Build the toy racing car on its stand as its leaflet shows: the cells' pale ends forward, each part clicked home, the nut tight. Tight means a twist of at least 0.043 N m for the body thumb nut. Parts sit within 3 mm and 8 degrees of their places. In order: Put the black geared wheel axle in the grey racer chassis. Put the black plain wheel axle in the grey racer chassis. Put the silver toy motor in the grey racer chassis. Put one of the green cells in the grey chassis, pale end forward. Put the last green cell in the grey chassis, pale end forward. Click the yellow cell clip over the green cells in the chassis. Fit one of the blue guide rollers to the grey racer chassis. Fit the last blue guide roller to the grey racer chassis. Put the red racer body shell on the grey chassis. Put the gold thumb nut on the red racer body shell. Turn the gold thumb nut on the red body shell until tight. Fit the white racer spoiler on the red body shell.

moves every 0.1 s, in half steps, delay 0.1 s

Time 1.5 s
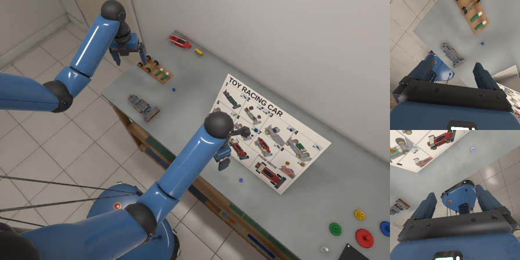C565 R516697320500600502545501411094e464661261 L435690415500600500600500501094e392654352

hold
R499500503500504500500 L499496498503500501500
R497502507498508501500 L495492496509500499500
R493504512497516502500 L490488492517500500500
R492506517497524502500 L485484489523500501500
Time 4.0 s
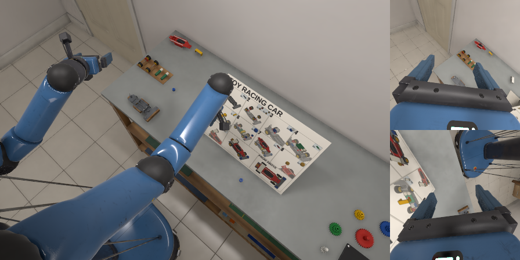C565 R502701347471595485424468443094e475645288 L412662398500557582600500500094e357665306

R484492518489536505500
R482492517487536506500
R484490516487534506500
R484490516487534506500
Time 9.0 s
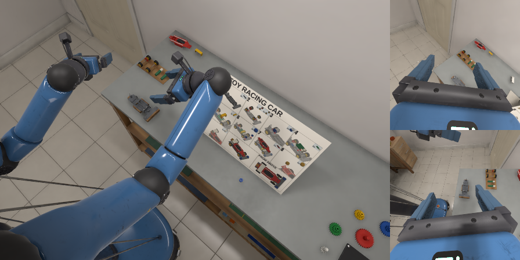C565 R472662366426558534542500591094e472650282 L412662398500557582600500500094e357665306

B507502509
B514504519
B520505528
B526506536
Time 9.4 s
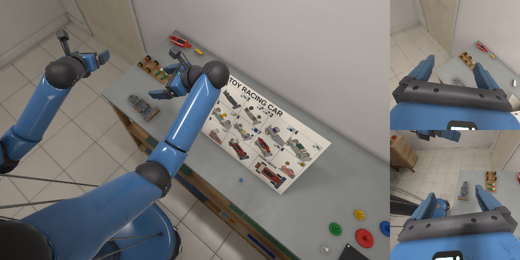C565 R469662372425557532539500592094e473650287 L409662402497557582600500504094e357665308

B530508542
B532509545
B532509545
B531508543
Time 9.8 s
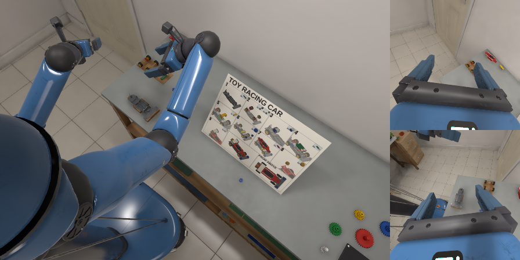C565 R462662394421557521526500596094e476650308 L398662416486557581599500517094e358665315

B528507540
B523506534
B517505525
B511503516
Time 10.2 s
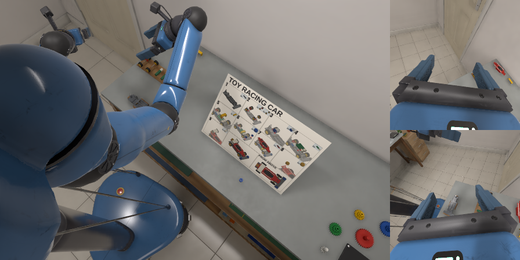C565 R452662412419558512515501599094e476650329 L386663426477558579596500528094e358665321

hold
hold
hold
R501500496 L501500496
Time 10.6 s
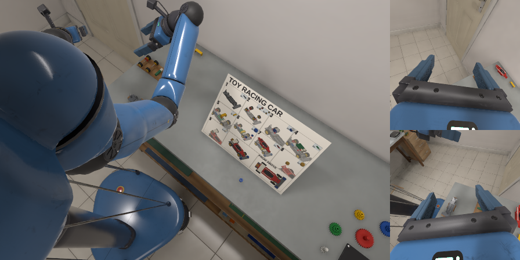C565 R450662414419558511513500599094e476650334 L384662427476557578595500530094e358665323

R501510502e500510500 L501510502e500510500
R499522504e501520502 L499522504e501522502
R499530503e501530502 L499530503e501530502
R500536500e500536500 L500536500e500536500
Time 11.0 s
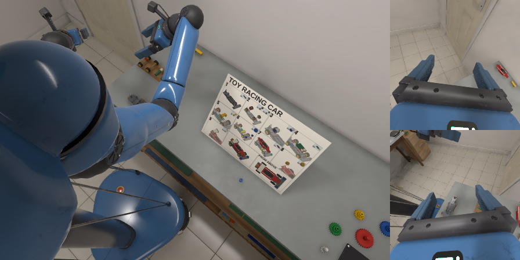C565 R450665414419558511514500599094e476652333 L384665427476557578596500530094e358668323

R499542498e500540500 L499542498e499540498
R499550498e499542498 L499550498e496540495
R499546498e499542498 L499546498e497540497
R500544500e500542500 L500542500e499540498
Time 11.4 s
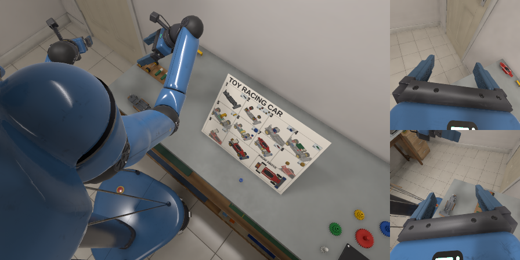C565 R450674414419558511514500599094e476660333 L384674427476557578596500530094e358676322

R501542502e500540500 L501540502e500540500
R500538500e500540500 L501538502e501540502
R500538500e500540500 L500538500e500540500
R499538498e500540500 L499538498e500540500
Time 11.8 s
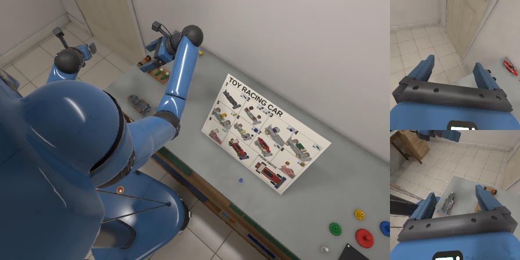C565 R450683414419558511514500599094e475669333 L384684428476557578596500530094e357685322

R499540498e500540500 L499540498e500540500
R500538500e500540500 L500538500e501540502
R500538500e501540502 L500536500e501540502
R500538500e500540500 L500538500e500540500
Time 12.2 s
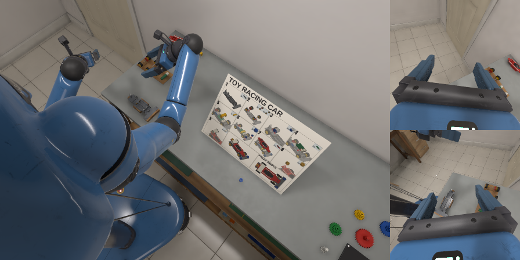C565 R450693414419558511514500599094e475678333 L384693427476557578596500530094e357694322

R500538500e500540500 L500540500e500540500
R500540500e500540500 L500540500e500540500
R500538500e500540500 L500538500e501540502
R500538500e500540500 L500538500e500540500
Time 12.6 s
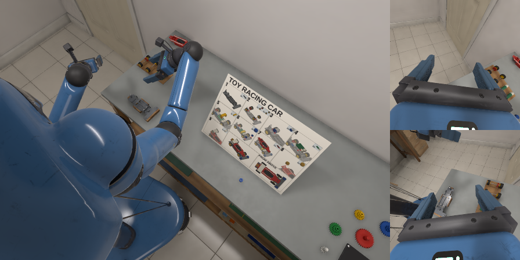C565 R450702414419558511514500599094e475687333 L384702427476557578596500530094e357702322

R500538500e500540500 L500538500e500540500
R500542500e500540500 L499540498e500540500
R499542498e500540500 L499542498e500540500
R499538498e500540500 L500540500e500540500
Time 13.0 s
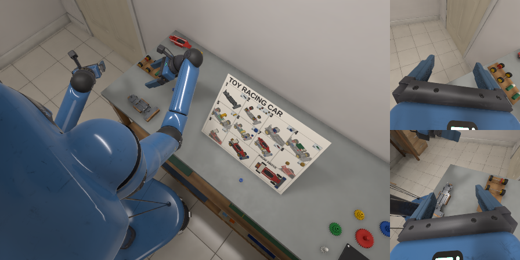C565 R450711414419558511514500599094e476696333 L384711427476557578595500530094e357711322

R500538500e500540500 L500538500e501540502
R500540500e501540502 L500538500e501540502
R500536500e501540502 L500536500e501540502
R500528500e501538502 L500530500e504542505
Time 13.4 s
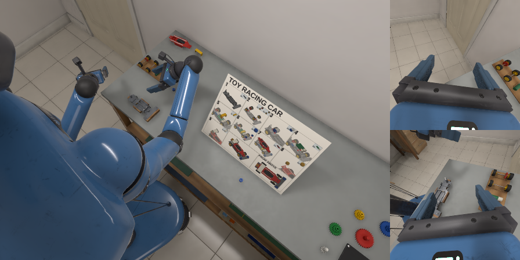C565 R450720414419558511514500599094e475705333 L384720427476557578596500530094e357720322

R500518500e501530504 L500520500e504532505
R500510500e501514502 Le501516504
L499502498
hold
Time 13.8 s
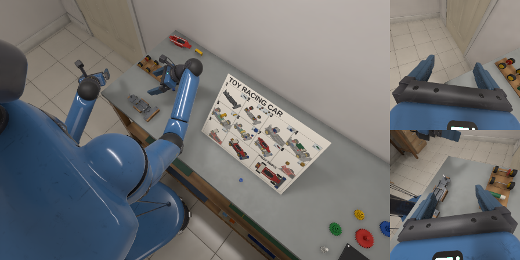C565 R450723414419558511514500599094e476711334 L384723428476557578596500530094e358727323

hold
hold
R501500502500500500492
R495502512500504500500
R490504528500510500500
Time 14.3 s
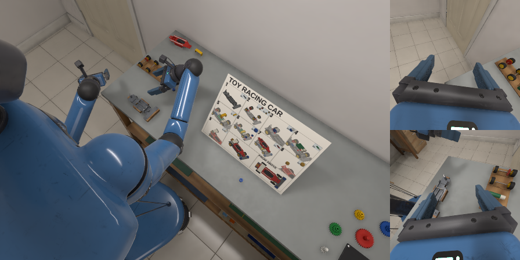C565 R450723414419558511514500599094e476711334 L384723427476557578596500530094e358727323

R483508547499516498500
R478510563499520498500
R473514575499526498500
R470514585499530498500
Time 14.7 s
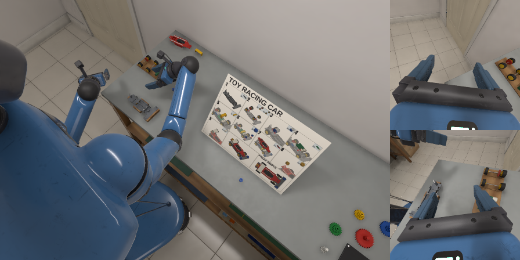C565 R446725424421558519524501597086e474709337 L384723427476557578596500530094e358727323

R469516589499530498500
R468514592501530497500 L500500500
R468514592501532496500
R470514587499532496500
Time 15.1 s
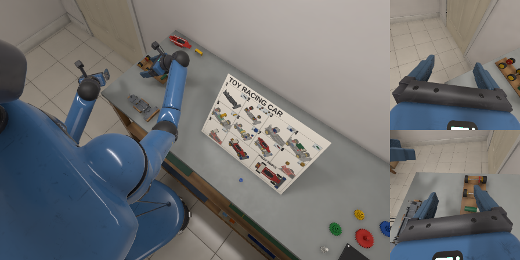C565 R440728443428559535544501590086e470704344 L384723427476557578596500530094e358727323

R474512573499528498500
R480508556501522497500
R487504538501516497500
R493502523499510498500
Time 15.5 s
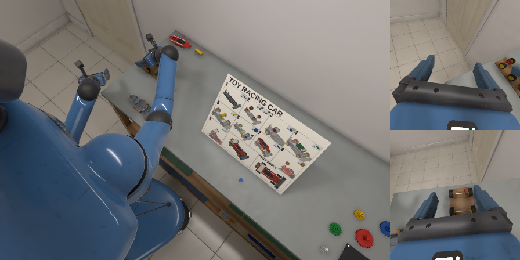C565 R435731458436561547560501580086e465697351 L384723427476557578596500530094e358727323

R497502511
R497500505502502499500
R498500501502502499500
hold
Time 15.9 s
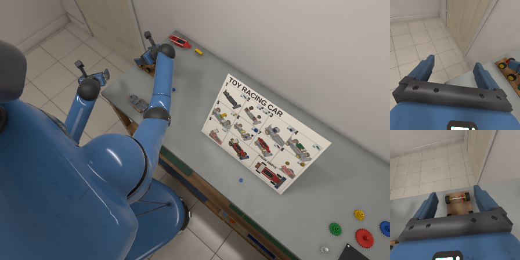C565 R433731463440562551565500576086e464695353 L384723427476557578596500530094e358727323

hold
hold
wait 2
R501500502
hold
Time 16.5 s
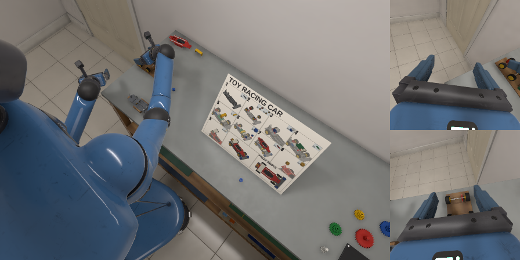C565 R433732463440562551565500576086e464696352 L384723427476557578596500530094e358727323

R500498500
hold
hold
R492514507
R485528513
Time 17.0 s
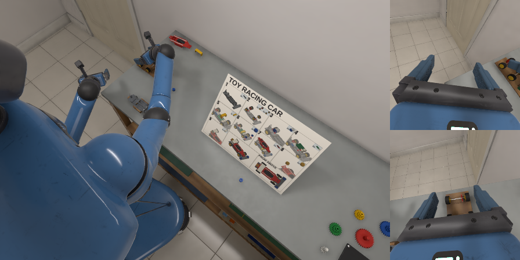C565 R433732463440562551565500576086e464696353 L384723427476557578596500530094e358727323

R489532512
R497534505
R500528500500500500500
R499520498
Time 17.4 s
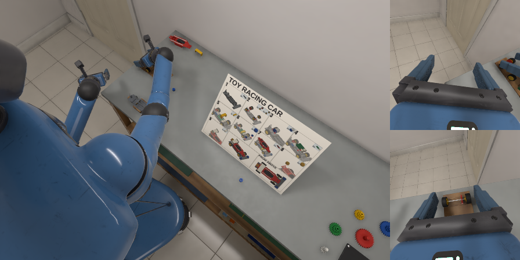C565 R431738465440562551565500576086e463692355 L384724427476557578596500530094e358727323

R500512500
R500508500
hold
hold
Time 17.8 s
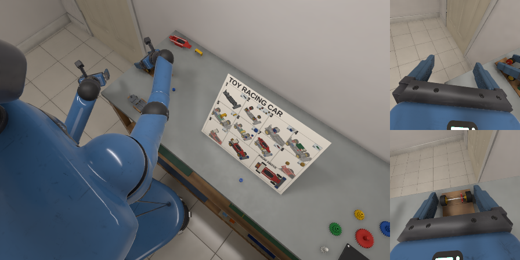C565 R431742465440562551565500576086e463691356 L384723427476557578596500530094e358727323

hold
R500500500500500500460
R500500500500500500460
R500498500500500500460
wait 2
R499500498500500500460
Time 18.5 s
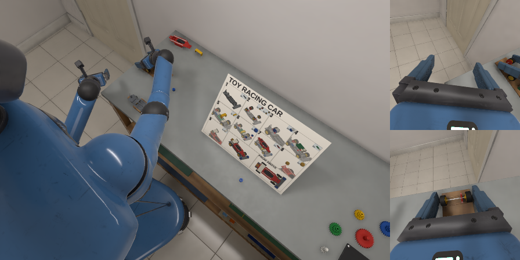C565 R431742465440562551565500576072e463691356 L384723427476557578596500530094e358727323

R499500498500500500490
R500500500500500500490
R500500500500500500490
hold
hold
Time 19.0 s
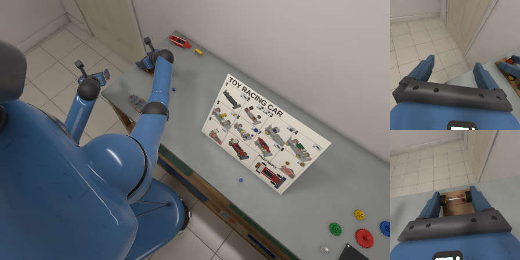C565 R431742465440562551565500576069e463691356 L384723427476557578596500530094e358727323

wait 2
R500488500
R499476498
R494464487504498501500
R489456472507498502500
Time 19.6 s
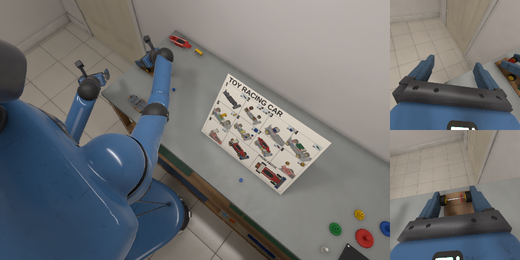C565 R431738464440562551565500576069e463692355 L384724427476557578596500530094e358727323

R484454448508496504500
R481458426504494505500
R486470412502494506500
R490478407
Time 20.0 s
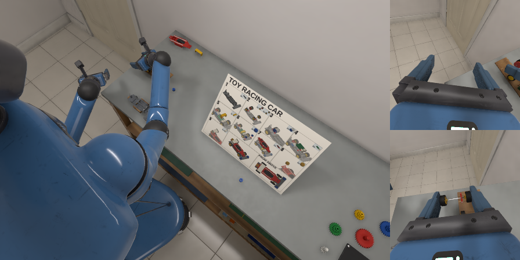C565 R427729452437558552563498578069e462705344 L384723427476557578596500530094e358727323

R492486406
R492488406499498503500
R492492406
R494496406
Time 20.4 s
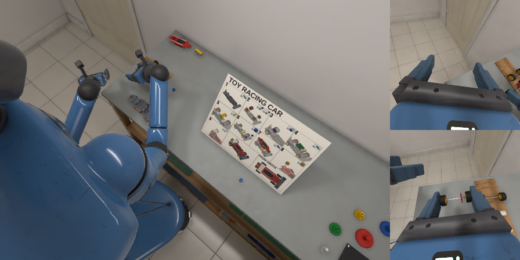C565 R426726431436557552562499578069e462716327 L384723427476557578596500530094e358727323

R492504406498500501500
R492514413497502499500
R493528431495502497500
R495536451494502495500
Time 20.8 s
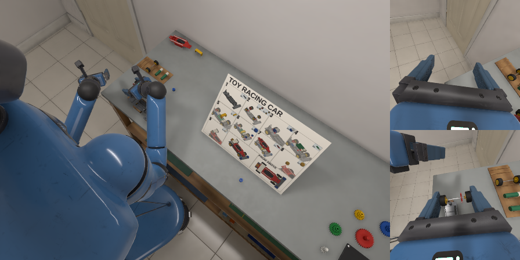C565 R425728412437558552563499577069e461724309 L384723427476557578596500530094e358727323

R496532474494502495500
R497524490495502497500
R497512499
R498504501499500498500
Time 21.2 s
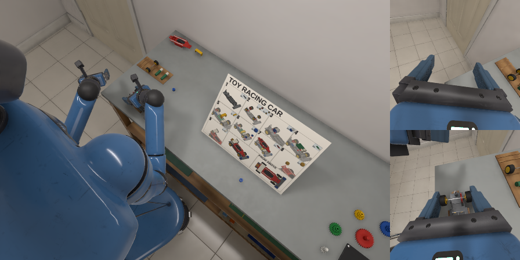C565 R424733407439561551564500576069e461726302 L384723427476557578596500530094e358727323

hold
R500500500
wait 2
R502512499
R503524501
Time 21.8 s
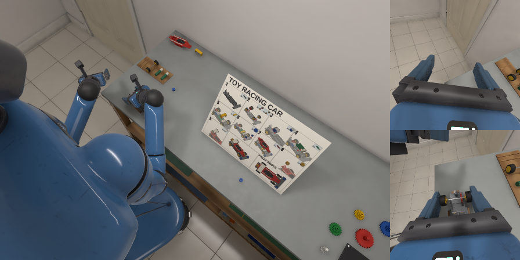C565 R424734407440562551564500576069e460726302 L384723427476557578596500530094e358727323

R501524502
R500516500
R499512498
R499510498
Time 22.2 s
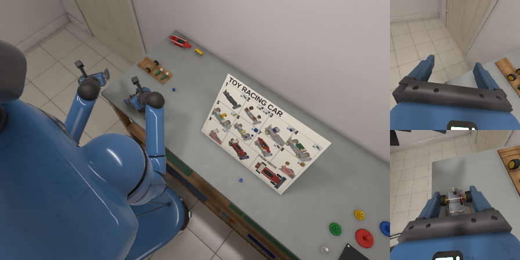C565 R424739407440562551564500576069e460726301 L384723427476557578596500530094e358727323

R499510498
R500514500500500500500
R500514500
hold
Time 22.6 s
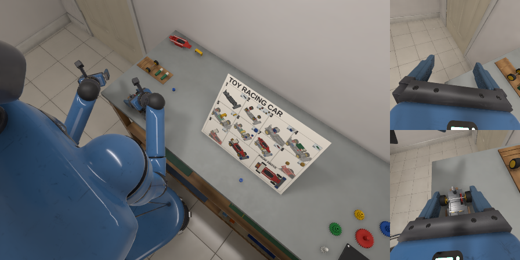C565 R424739407439561551564500576069e461726300 L384723427476557578596500530094e358727323

hold
hold
hold
R500506500
R500498500
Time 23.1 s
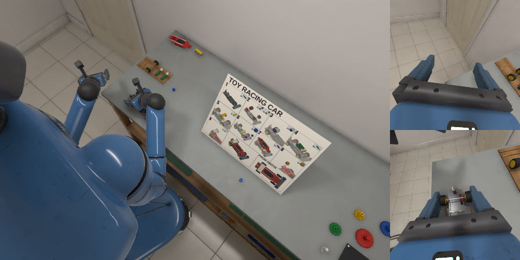C565 R424739407439560551564500576069e461726300 L384723427476557578596500530094e358727323

R499496498
hold
hold
R500498500
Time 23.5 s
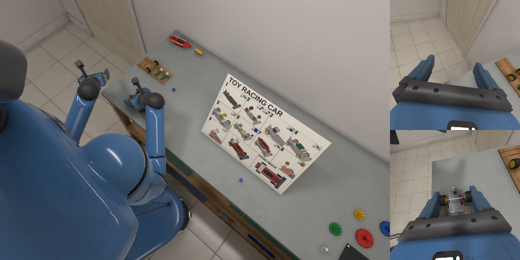C565 R424739407440562551564500576069e460726300 L384723427476557578596500530094e358727323

hold
hold
R500500500
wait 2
R500494500
R500492500
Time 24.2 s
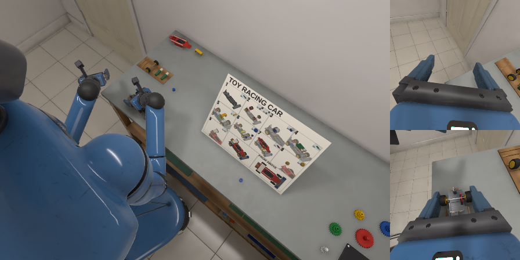C565 R424739407440561551564500576069e461726301 L384723427476557578596500530094e358727323

R500498500
R498508501
R500512500
R500510500
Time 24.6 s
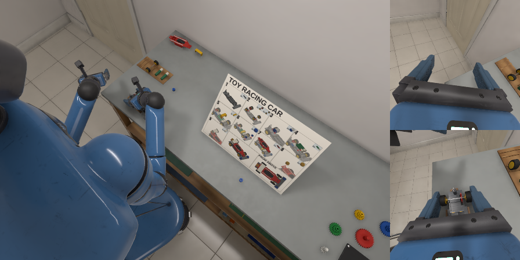C565 R424739407440561551564500576069e460726301 L384723427476557578596500530094e358727323

R500510500
R500508500
R500506500
hold
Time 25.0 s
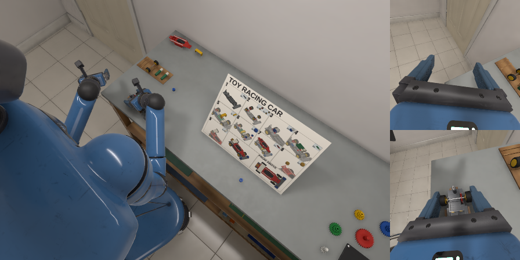C565 R424740407440561551564500576069e460726300 L384723427476557578596500530094e358727323

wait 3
R500502500
R500496500
hold
R500496500
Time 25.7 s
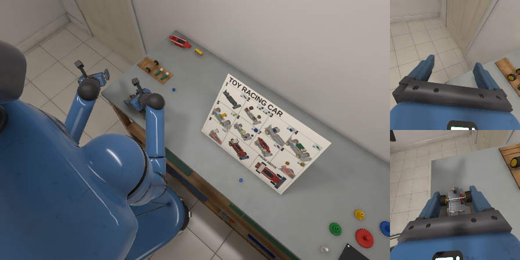C565 R424740407440561551564500576069e460726300 L384723427476557578596500530094e358727323

hold
hold
hold
R500502500500500500514
R500504500500500500511
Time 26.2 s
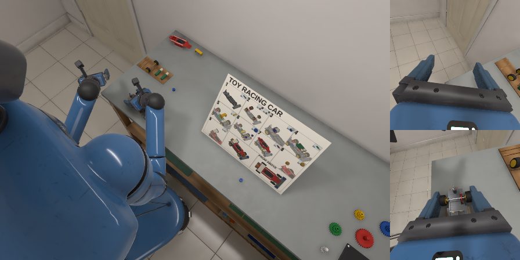C565 R424740407440561551564500576069e460726300 L384723427476557578596500530094e358727323

hold
hold
hold
hold
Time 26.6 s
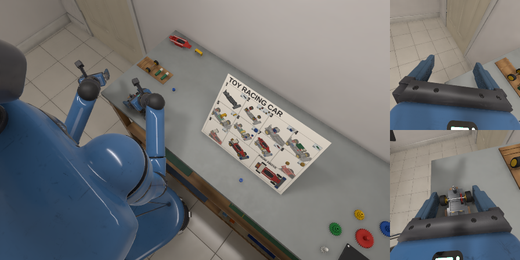C565 R424740407440561551564500576080e460726300 L384723427476557578596500530094e358727323

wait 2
R500484500500500500506
R503468501
R511458509504502501500
R522456523509502503500
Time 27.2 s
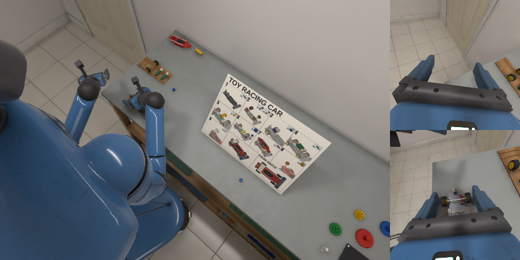C565 R424737407440561551565500576085e461726301 L384723427476557578596500530094e358727323

R533458544509502503500
R543464564509502501500
R541478579506502500500
R535494586
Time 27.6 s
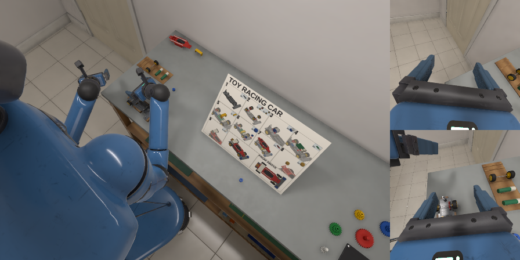C565 R431728416439557556566496575086e462724309 L384723427476557578596500530094e358727323

R531502587499500498500
R527506588497500499500
R527508588495500497500
R527510586493500498500
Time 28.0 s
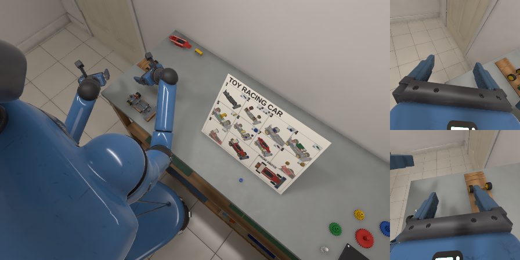C565 R438728435440557556566496575086e465717326 L384723427476557578596500530094e358727323

R520510573493500498500
R515512556493500498500
R511510536
R506506521497500499500
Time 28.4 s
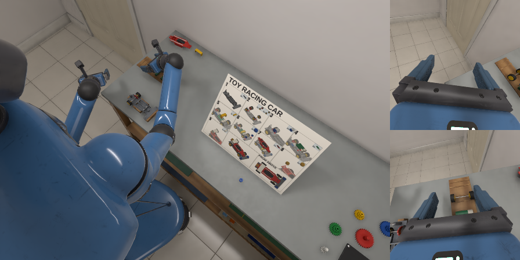C565 R443730452440561552565499576086e468706342 L384724427476557578596500530094e358727323

R502504508
R501500504
hold
hold
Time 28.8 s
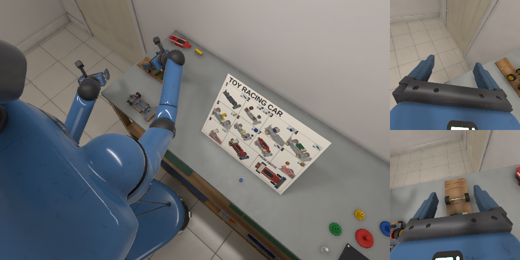C565 R444731455440561551565500576086e469703345 L384723427476557578596500530094e358727323

hold
R492516507
R485530513
R488536510
R495534504
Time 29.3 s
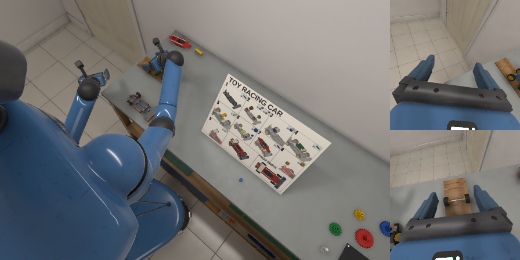C565 R442735456440561551565500576086e468702347 L384723427476557578596500530094e358727323

R500528500
R499518498
R500510500
R500508500
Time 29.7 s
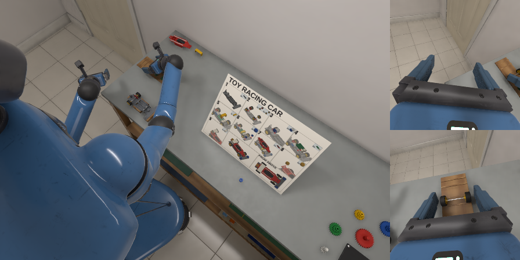C565 R441741456440561551565500576086e468701347 L384723427476557578596500530094e358727323

hold
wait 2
R499500498500500500460
R500500500500500500460
R500500500500498500460
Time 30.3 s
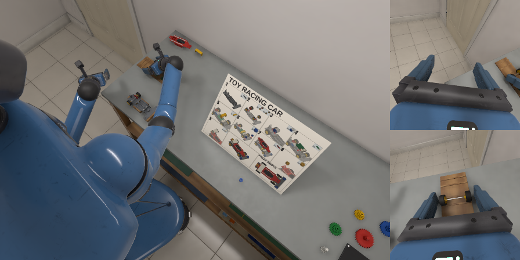C565 R441742456440561551565500576086e468701347 L384723427476557578596500530094e358727323

R500498500
hold
R500500500500502500460
R500500500500502500490
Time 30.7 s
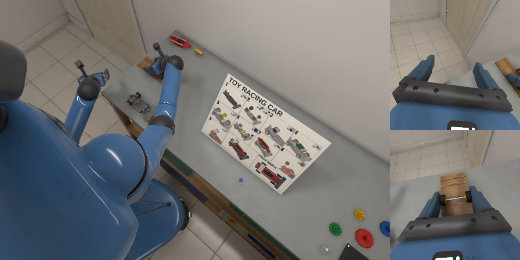C565 R441742457440561551564500576069e468701347 L384723427476557578596500530094e358727323

R499500498500500500490
R500500500500498500490
R500500500
hold
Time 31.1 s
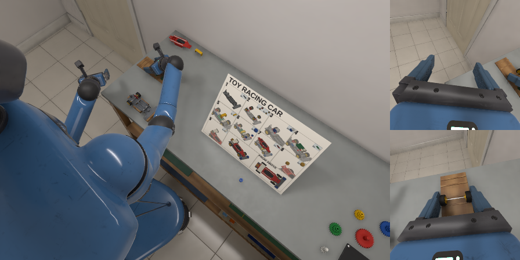C565 R441742457440561551564500577069e468701347 L384723427476557578596500530094e358727323

hold
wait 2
R500488500
R499474496
R499464484502502499500
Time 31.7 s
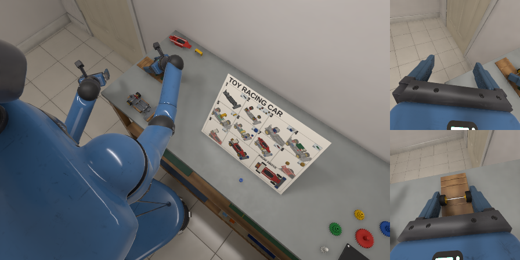C565 R441740456440561551564500577069e468701347 L384723427476557578596500530094e358727323

R498460465
R498462440
R500464418501498502500
R501472408
